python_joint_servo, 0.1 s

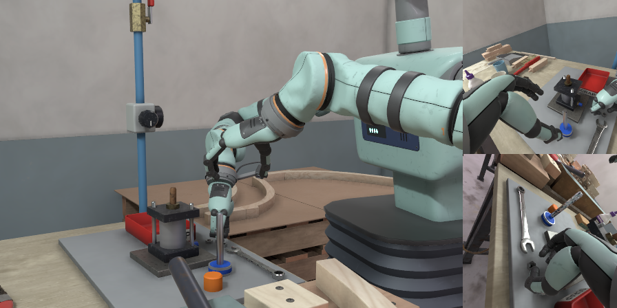R joints 56 52 -60 119 75 -65 34, 425 -64 24, -1 0 -100, 49 87 0, 11, tips 14 23 90, 14 56 91, 6 37 62. L joints 56 73 -37 128 92 -62 81, 453 122 199, -12 -53 -84, -97 25 -2, 62, tips 12 -2 105, 20 -77 105, 6 -76 105. Torso joints 222. Base. Camera 705 865 346, -30 -94 -15, -95 31 0
right.servo_j([0.984, 0.916, -1.048, 2.082, 1.301, -1.127, 0.586])
right.gripper.move(0.011)
right.move_thumb(0.014, 0.023, 0.090)
right.move_index(0.014, 0.056, 0.091)
right.move_middle(0.006, 0.037, 0.062)
left.servo_j([0.985, 1.280, -0.654, 2.236, 1.611, -1.083, 1.422])
left.gripper.move(0.062)
left.move_thumb(0.012, -0.002, 0.105)
left.move_index(0.020, -0.077, 0.105)
left.move_middle(0.006, -0.076, 0.105)
torso.move(0.222)
base.move(0.000, 0.000, 0.000)

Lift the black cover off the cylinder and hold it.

right.servo_j([1.073, 0.959, -1.016, 2.159, 1.371, -1.222, 0.754])
right.move_thumb(0.014, 0.022, 0.090)
right.move_index(0.014, 0.057, 0.091)
left.servo_j([1.051, 1.197, -0.695, 2.168, 1.650, -1.125, 1.276])
left.gripper.move(0.065)
left.move_thumb(0.012, 0.000, 0.105)
left.move_index(0.020, -0.078, 0.105)
left.move_middle(0.006, -0.079, 0.105)
